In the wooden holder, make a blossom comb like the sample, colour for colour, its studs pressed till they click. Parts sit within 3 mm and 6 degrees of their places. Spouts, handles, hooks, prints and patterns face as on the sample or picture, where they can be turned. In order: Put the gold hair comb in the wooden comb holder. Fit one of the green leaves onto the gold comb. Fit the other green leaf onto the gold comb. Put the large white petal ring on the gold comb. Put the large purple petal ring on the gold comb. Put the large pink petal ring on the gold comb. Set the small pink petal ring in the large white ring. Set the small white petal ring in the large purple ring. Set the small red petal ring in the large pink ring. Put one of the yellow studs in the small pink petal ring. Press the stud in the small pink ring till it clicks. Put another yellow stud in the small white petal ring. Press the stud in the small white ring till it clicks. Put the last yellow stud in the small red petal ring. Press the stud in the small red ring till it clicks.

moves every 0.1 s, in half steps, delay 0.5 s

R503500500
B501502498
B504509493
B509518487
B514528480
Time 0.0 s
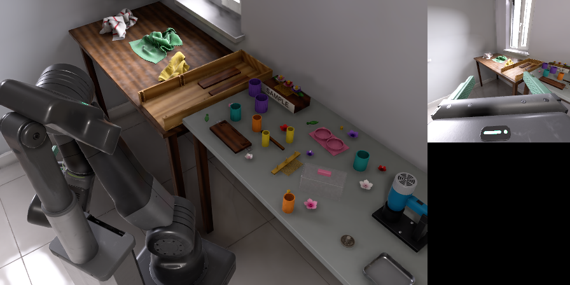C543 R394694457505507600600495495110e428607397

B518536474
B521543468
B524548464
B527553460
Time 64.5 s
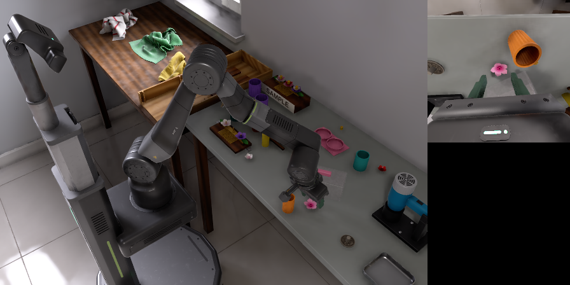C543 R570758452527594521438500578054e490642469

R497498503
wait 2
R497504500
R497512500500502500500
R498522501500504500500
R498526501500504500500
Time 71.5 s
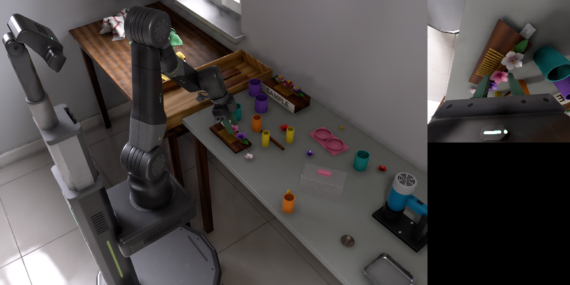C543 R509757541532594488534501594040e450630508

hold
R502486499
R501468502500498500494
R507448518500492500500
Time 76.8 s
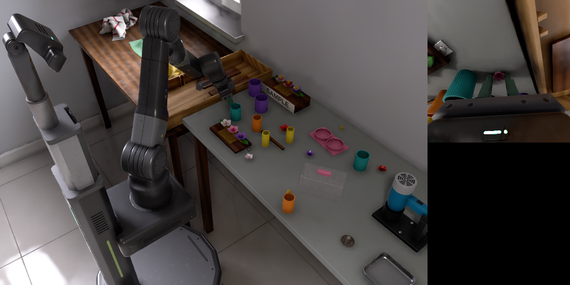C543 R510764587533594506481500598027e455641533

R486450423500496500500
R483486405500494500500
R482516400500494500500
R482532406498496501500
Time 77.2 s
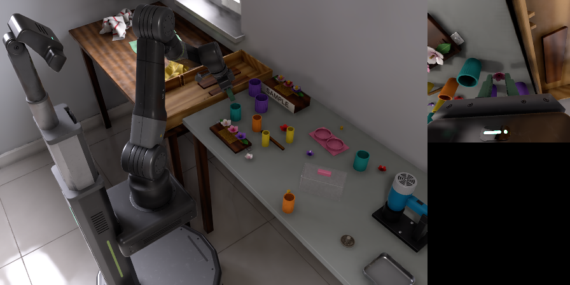C543 R509748584533594507478500598027e450634521

R486538423497496500500
R490534441
R492528462500498500500
R493520479
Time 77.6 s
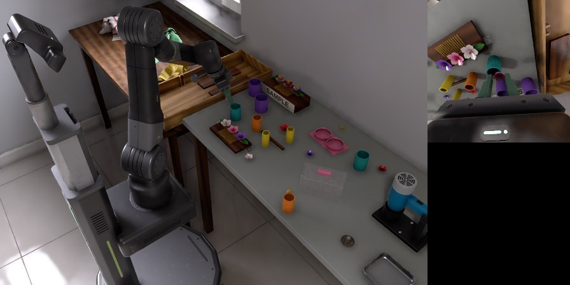C543 R506743565532594509475499597027e445628504

R498510491
hold
hold
hold
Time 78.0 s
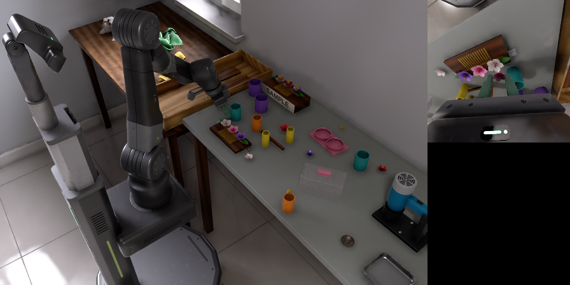C543 R503751552532594509472500596027e444628500

hold
R500500500
hold
R501500502
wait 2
R499500498
R499502498
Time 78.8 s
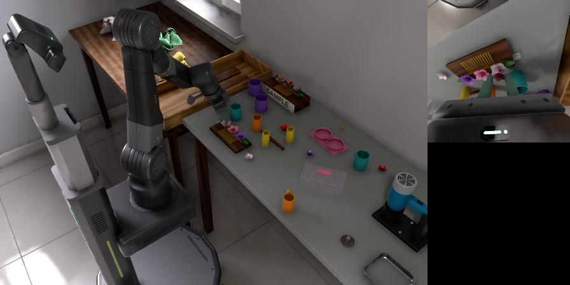C543 R503752551532594509472500596027e444628501

R499504498
R499506498
R499508498
R502508499
R502508499
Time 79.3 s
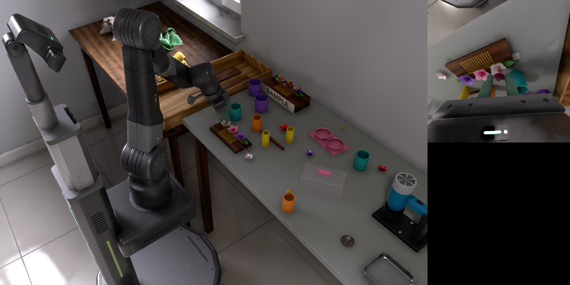C543 R503752551532594509472500596027e444628501

R500508500
R499506498
R499506498
hold
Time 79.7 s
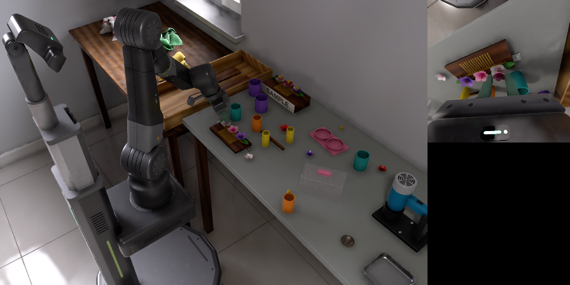C543 R503754551532594509472500596027e445628503

R500504500
hold
R499502498500500500510
R499500498500500500507
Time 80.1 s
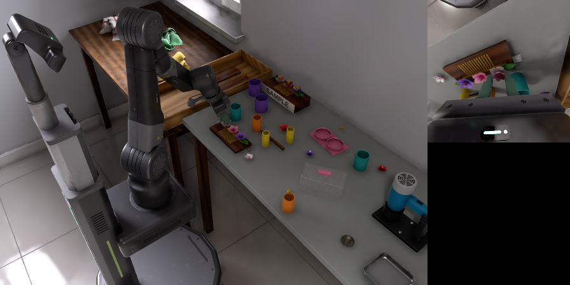C543 R503755551532594509472500596027e446629504

hold
hold
hold
hold
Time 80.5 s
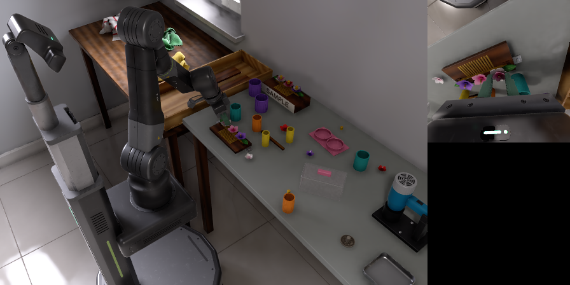C543 R503756551532594509472500596027e446629505

hold
hold
R502486499
R503472495500502500507
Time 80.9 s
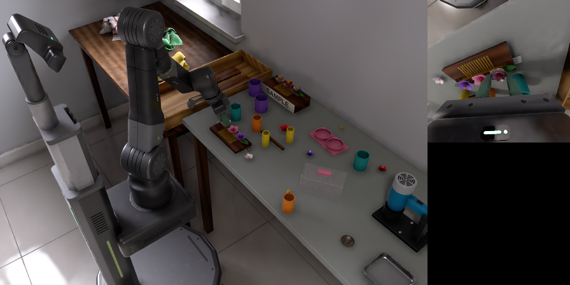C543 R503756551532594509472500596034e446629505

R511466473500512500500
R522468451500522500500
R530480433501530502500
R537494422500534503500
R540506417498536501500
R540512417498536501500
R538516417500536500500
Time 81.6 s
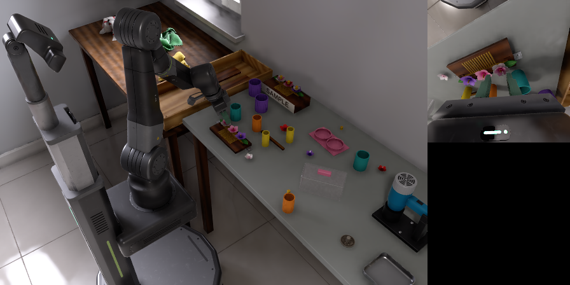C543 R505751547532594507478500598034e444627498

R536518418500538500500
R534520425498534501500
R530522436497530500500
R520524455499520498500
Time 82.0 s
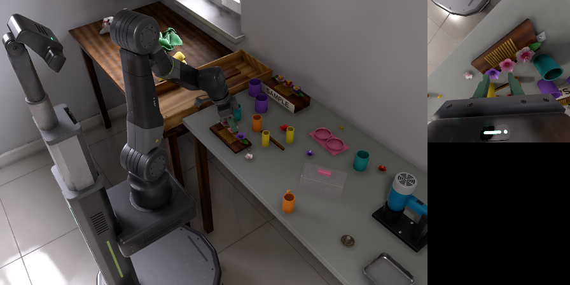C543 R512750533532595500500500600041e444627495

R511520473500510500500
R504512489500504500500
hold
hold
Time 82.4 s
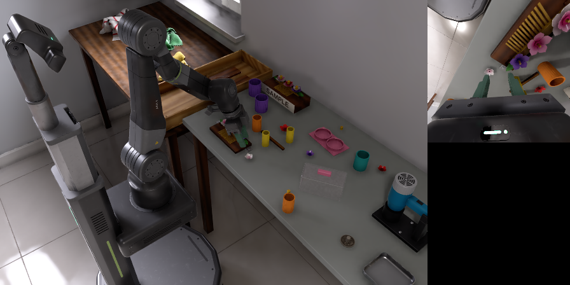C543 R520754516530595492526500597041e450627495

hold
R500504500
R500512500
R500522500
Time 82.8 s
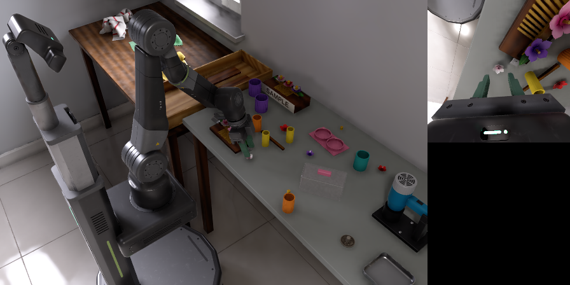C543 R523758509529595489536500593041e455629496

R500528500
R500524500
R499516498
R499508498
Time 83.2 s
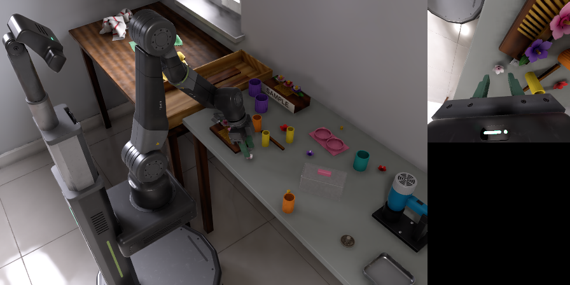C543 R523758509529595489536500593041e455629497

hold
hold
R499498498500500500483
hold
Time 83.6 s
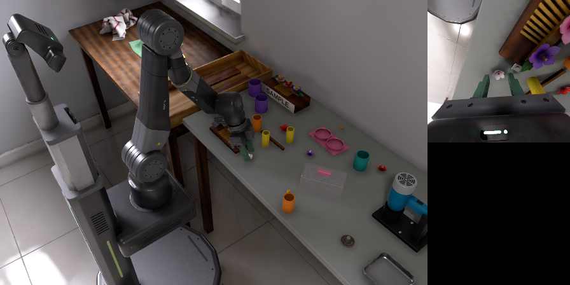C543 R523764509529595489536500593041e461631500

hold
hold
hold
R498500501500500500494
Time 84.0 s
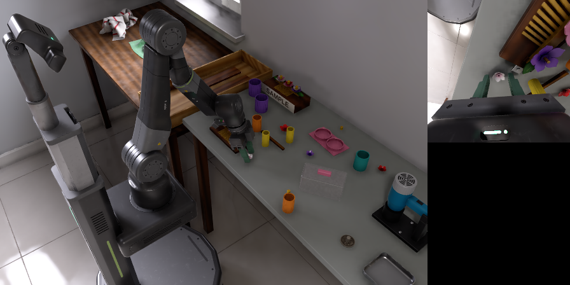C543 R523764509529595489536500593041e461631500

hold
R500500500
hold
hold
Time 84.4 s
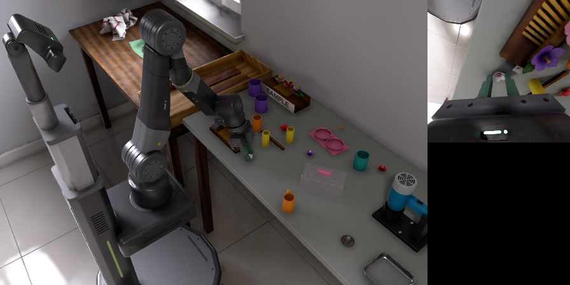C543 R523764509529595489536500593027e461631500

R500488500500498500500
R498478501500494500500
R496468508500484500500
R494464518500474500500
R490466529500468500500
R489470540500464500500
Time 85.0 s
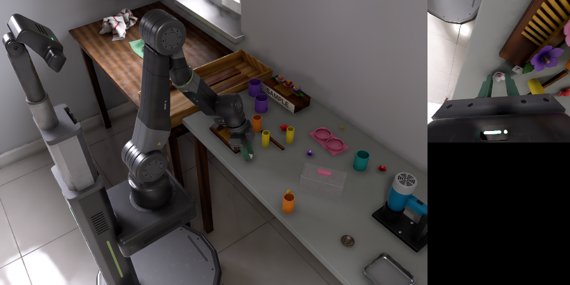C543 R523764509529595489536500593027e460630500

R487474544500464500500
R487480547500464500500
R486484548500464500500
R486488546500466500500
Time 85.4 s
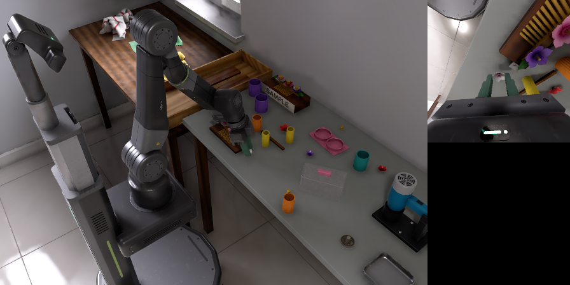C543 R522757512530595493522500598027e453628496

R486492540500470500500
R491498533501476502500
R495504522501484502500
R496506514502492499500
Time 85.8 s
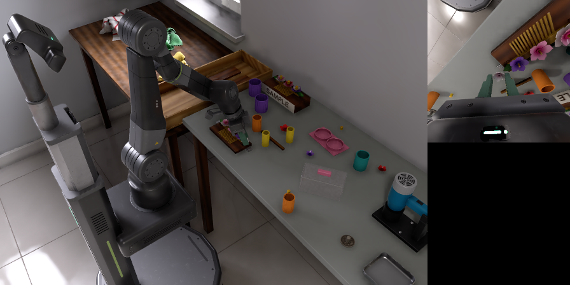C543 R520753520531595500498500600027e449627494

R497506505
hold
hold
hold
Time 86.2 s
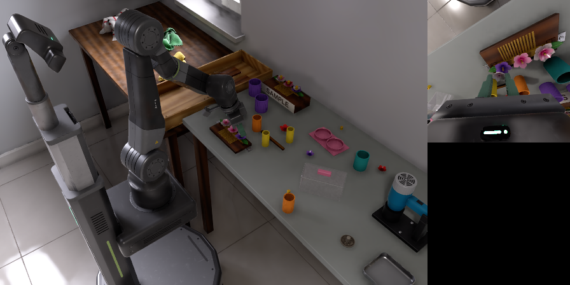C543 R517751529530595507476501597027e447627494

hold
R500504500
R500506500
R499508498
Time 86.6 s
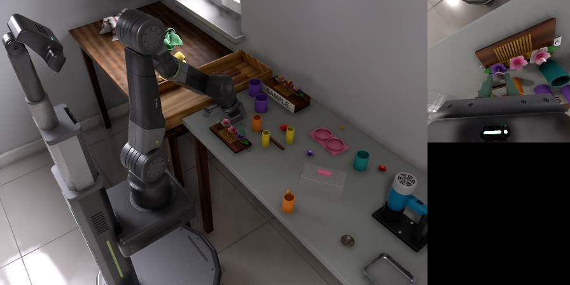C543 R517752531530595509472500596027e447627495

R499508498
R499508498
R500508500
R500506500
R500506500
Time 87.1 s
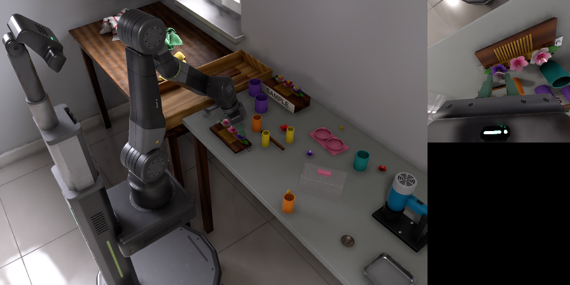C543 R517754531530595509472500596027e448627496

R499504498
R499504498
hold
R500500500500498500510
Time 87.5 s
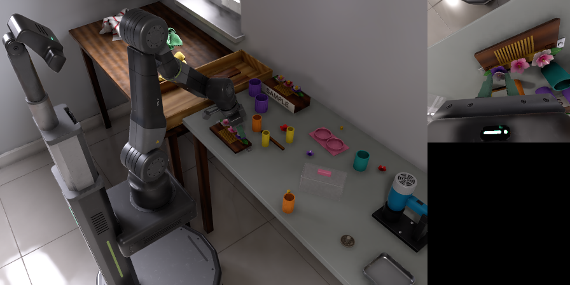C543 R517755531530595509472500596027e450628497

R500500500500498500507
hold
hold
hold
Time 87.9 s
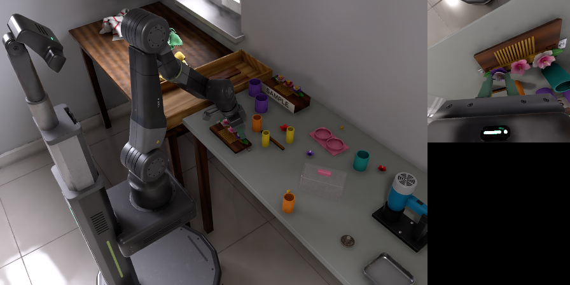C543 R517756531530595509472500596027e450628498

hold
hold
hold
hold
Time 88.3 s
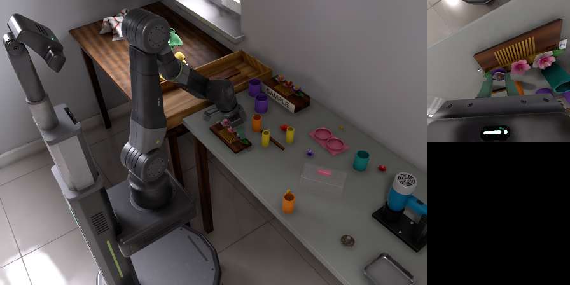C543 R517756531530595509472500596035e450628498

hold
R500484500
R503466497500500500507
R516446492500502500500
R537434485500504500500
R565448478
R589472470499504498500
